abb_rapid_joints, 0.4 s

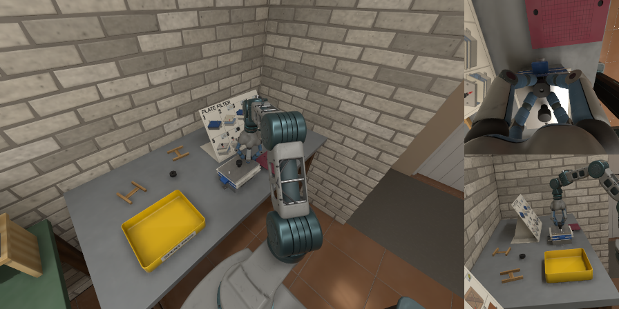R joints 91 -57 32 80 0 67 -163, 432 -413 102, 0 0 -100, -64 77 0, 34, tips 0 -26 158, 26 0 158, 0 27 158, -27 0 157. Torso joints 576. Base. Camera 1 105 705, 55 -51 -66, -69 -73 0
MoveAbsJ [90.8,-57.4,32.1,80.5,0.0,67.3,-163.0], vmax, fine, tool0;
g_MoveTo 33.8;
Set_thumb [0.0,-26.0,157.7];
Set_index [26.3,0.0,157.8];
Set_middle [0.0,26.8,157.8];
Set_ring [-26.8,0.0,157.5];
Set_torso [575.5];
Set_base [0.0,0.0,0.0];

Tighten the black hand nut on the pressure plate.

MoveAbsJ [90.7,-57.3,32.3,80.2,0.0,67.4,-165.5], vmax, fine, tool0;
g_MoveTo 13.9;
Set_thumb [0.0,-0.2,142.3];
Set_index [-14.4,0.0,130.7];
Set_middle [0.0,-14.1,130.7];
Set_ring [13.8,0.0,130.6];
Set_base [-0.1,0.0,0.0];
